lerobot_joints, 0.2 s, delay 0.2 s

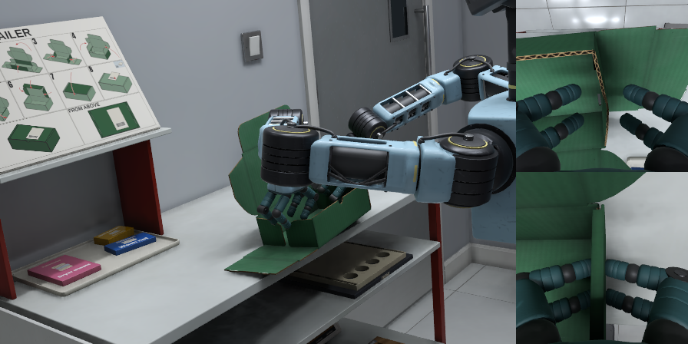R joints 104 36 -109 105 -111 66 -16, 562 -113 891, 50 1 -87, 4 -100 1, 3, tips 19 -11 107, 19 8 105, -19 9 106, -19 -11 106. L joints 101 34 -98 92 -85 84 144, 520 120 914, 9 -1 -100, 6 100 -1, 39, tips 18 28 112, 19 -28 112, -19 -28 112, -19 28 112. Torso joints 611. Base. Camera -377 1260 1412, 63 -74 -25, -78 -62 -11
{"right_j1.pos": 104.4, "right_j2.pos": 36.0, "right_j3.pos": -109.5, "right_j4.pos": 105.1, "right_j5.pos": -111.4, "right_j6.pos": 65.9, "right_j7.pos": -16.1, "right_grip.pos": 3, "right_thumb_x.pos": 18.6, "right_thumb_y.pos": -11.4, "right_thumb_z.pos": 106.7, "right_index_x.pos": 18.6, "right_index_y.pos": 8.1, "right_index_z.pos": 105.0, "right_middle_x.pos": -18.6, "right_middle_y.pos": 8.7, "right_middle_z.pos": 105.7, "right_ring_x.pos": -18.6, "right_ring_y.pos": -10.6, "right_ring_z.pos": 106.3, "left_j1.pos": 101.2, "left_j2.pos": 33.6, "left_j3.pos": -98.3, "left_j4.pos": 92.0, "left_j5.pos": -84.9, "left_j6.pos": 84.3, "left_j7.pos": 144.4, "left_grip.pos": 35, "left_thumb_x.pos": 18.4, "left_thumb_y.pos": 27.9, "left_thumb_z.pos": 112.1, "left_index_x.pos": 18.6, "left_index_y.pos": -27.6, "left_index_z.pos": 111.9, "left_middle_x.pos": -18.6, "left_middle_y.pos": -27.7, "left_middle_z.pos": 112.0, "left_ring_x.pos": -18.6, "left_ring_y.pos": 27.9, "left_ring_z.pos": 112.1, "t1.pos": 611.0, "forward.pos": 0.0, "left.pos": 0.0, "turn_left.pos": 0.0}

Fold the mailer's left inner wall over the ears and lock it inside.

{"right_j1.pos": 104.3, "right_j2.pos": 36.1, "right_j3.pos": -109.4, "right_j4.pos": 105.0, "right_j5.pos": -111.3, "right_j6.pos": 65.8, "right_j7.pos": -16.1, "right_grip.pos": 0, "right_thumb_x.pos": 18.6, "right_thumb_y.pos": -2.4, "right_thumb_z.pos": 99.1, "right_index_x.pos": 18.6, "right_index_y.pos": -4.4, "right_index_z.pos": 94.3, "right_middle_x.pos": -18.6, "right_middle_y.pos": -4.9, "right_middle_z.pos": 94.0, "right_ring_x.pos": -18.6, "right_ring_y.pos": 3.3, "right_ring_z.pos": 93.5, "left_j1.pos": 100.6, "left_j2.pos": 43.6, "left_j3.pos": -93.8, "left_j4.pos": 96.2, "left_j5.pos": -82.5, "left_j6.pos": 83.6, "left_j7.pos": 104.5, "left_grip.pos": 38, "left_thumb_x.pos": 18.5, "left_thumb_y.pos": 29.8, "left_thumb_z.pos": 113.1, "left_index_x.pos": 18.6, "left_index_y.pos": -29.3, "left_index_z.pos": 112.8, "left_middle_x.pos": -18.6, "left_middle_y.pos": -29.2, "left_middle_z.pos": 112.7, "left_ring_x.pos": -18.6, "left_ring_y.pos": 28.9, "left_ring_z.pos": 113.1, "t1.pos": 611.0, "forward.pos": 0.0, "left.pos": -0.1, "turn_left.pos": 0.0}
